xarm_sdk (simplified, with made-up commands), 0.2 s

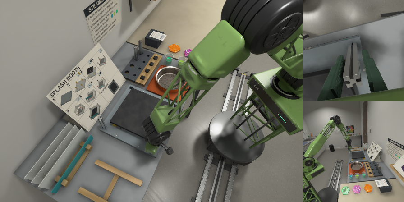R 836 44 83, 0 0 -100, 71 70 0, 34. Base. Camera 953 283 938, -20 -50 -84, -94 34 2
arm.set_servo_cartesian([835.9, 44.4, 82.6, -179.7, 0.0, 134.8])
arm.set_gripper_position(280)
base.move(0.0, 0.0, 0.0)

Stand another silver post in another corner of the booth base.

arm.set_servo_cartesian([835.9, 44.4, 114.6, -179.7, 0.0, 134.8])
